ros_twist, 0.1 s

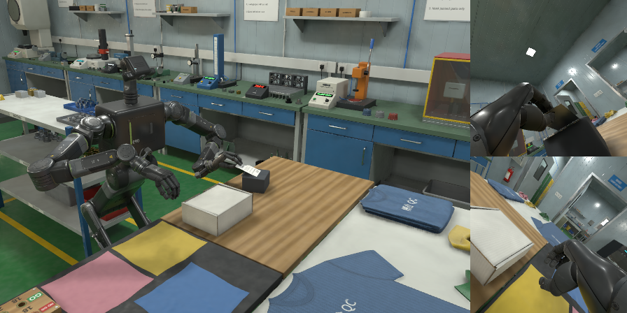R 512 -202 987, 33 12 -94, 88 33 35, 30, tips 15 25 124, 21 69 125, 4 69 126, -13 70 121, -28 72 109. L 422 302 930, 91 36 -21, -20 -8 -98, 0, tips 15 -42 124, 21 -53 125, 4 -53 125, -12 -48 121, -28 -50 109. Base. Camera 1551 -1046 1659, -61 71 -36, 76 65 1

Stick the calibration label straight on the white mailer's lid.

right_twist: {linear: {x: 0.000, y: 0.000, z: 0.000}, angular: {x: 0.00, y: 0.00, z: 0.00}}
right_gripper: {position: 0.030}
right_thumb: {thumb_x: 0.000, thumb_y: 0.000, thumb_z: 0.000}
right_index: {index_x: 0.000, index_y: 0.000, index_z: 0.000}
right_middle: {middle_x: 0.000, middle_y: 0.000, middle_z: 0.000}
right_ring: {ring_x: 0.000, ring_y: 0.000, ring_z: 0.000}
right_little: {little_x: 0.000, little_y: 0.000, little_z: 0.000}
left_twist: {linear: {x: -0.002, y: -0.004, z: 0.027}, angular: {x: 0.00, y: 0.00, z: 0.00}}
left_gripper: {position: 0.000}
left_thumb: {thumb_x: 0.000, thumb_y: 0.000, thumb_z: 0.000}
left_index: {index_x: 0.000, index_y: 0.000, index_z: 0.000}
left_middle: {middle_x: 0.000, middle_y: 0.000, middle_z: 0.000}
left_ring: {ring_x: 0.000, ring_y: 0.000, ring_z: 0.000}
left_little: {little_x: 0.000, little_y: 0.000, little_z: 0.000}
cmd_vel: {linear: {x: 0.000, y: 0.000}, angular: {z: 0.00}}
